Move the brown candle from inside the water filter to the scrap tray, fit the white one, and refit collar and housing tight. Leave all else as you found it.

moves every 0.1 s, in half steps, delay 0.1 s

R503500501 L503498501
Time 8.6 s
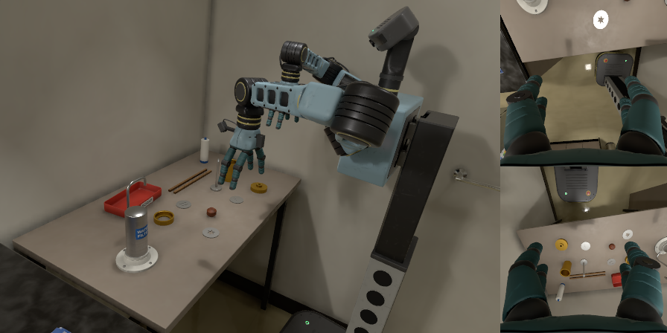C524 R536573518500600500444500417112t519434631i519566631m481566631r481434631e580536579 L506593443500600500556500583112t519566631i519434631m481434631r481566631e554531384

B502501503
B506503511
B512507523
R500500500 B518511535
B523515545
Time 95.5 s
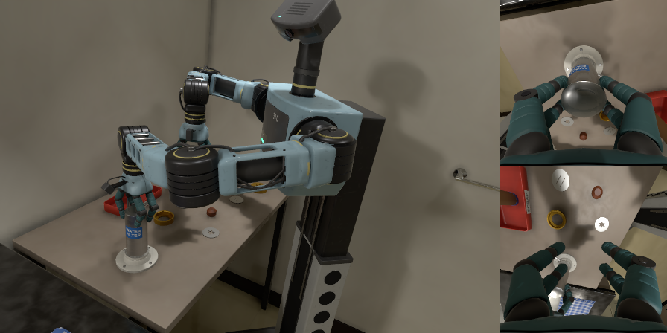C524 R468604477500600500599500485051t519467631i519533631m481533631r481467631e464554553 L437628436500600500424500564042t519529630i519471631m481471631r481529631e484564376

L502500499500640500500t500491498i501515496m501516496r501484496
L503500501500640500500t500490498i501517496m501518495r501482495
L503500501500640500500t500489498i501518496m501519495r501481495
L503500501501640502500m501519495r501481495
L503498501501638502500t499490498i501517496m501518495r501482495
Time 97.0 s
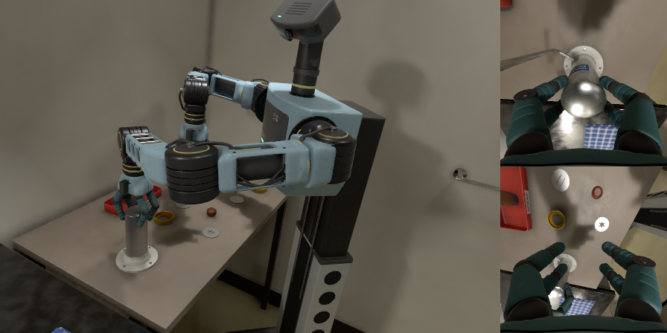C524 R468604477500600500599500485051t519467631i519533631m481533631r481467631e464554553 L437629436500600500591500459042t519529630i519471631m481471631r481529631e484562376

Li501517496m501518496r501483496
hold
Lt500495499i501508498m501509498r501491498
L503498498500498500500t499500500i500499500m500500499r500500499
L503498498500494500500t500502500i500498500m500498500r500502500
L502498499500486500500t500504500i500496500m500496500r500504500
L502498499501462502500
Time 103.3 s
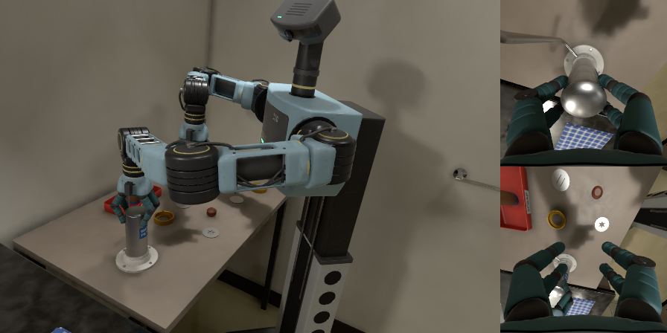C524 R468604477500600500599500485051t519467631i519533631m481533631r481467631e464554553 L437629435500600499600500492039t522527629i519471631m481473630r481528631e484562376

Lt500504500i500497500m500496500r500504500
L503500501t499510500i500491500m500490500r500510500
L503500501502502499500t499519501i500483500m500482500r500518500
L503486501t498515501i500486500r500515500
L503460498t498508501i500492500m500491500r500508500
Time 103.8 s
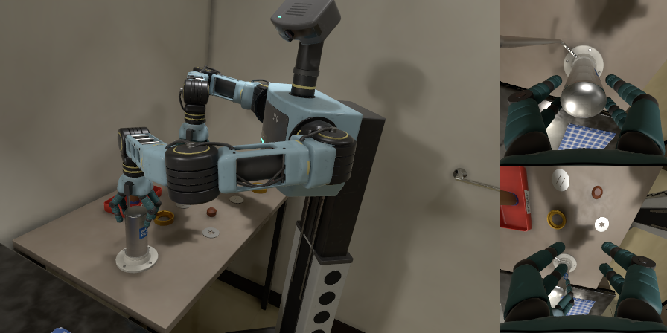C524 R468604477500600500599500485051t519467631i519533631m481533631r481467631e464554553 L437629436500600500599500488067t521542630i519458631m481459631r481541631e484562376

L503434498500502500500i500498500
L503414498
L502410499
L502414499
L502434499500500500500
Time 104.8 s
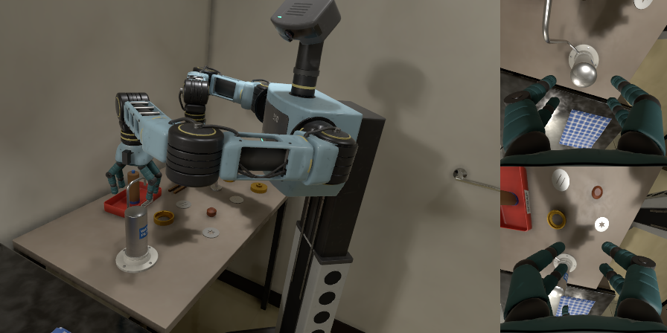C524 R468604477500600500599500485051t519467631i519533631m481533631r481467631e464554553 L437608435500600500599500488076t519546631i519454631m481454631r481546631e485553375

hold
hold
hold
hold
hold
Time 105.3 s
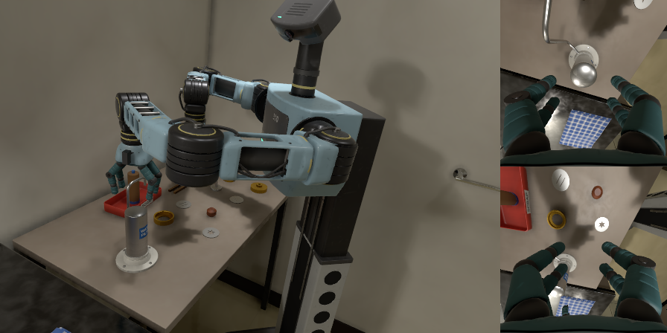C524 R468604477500600500599500485051t519467631i519533631m481533631r481467631e464554553 L437608435500600500599500488076t519546631i519454631m481454631r481546631e485553375

done
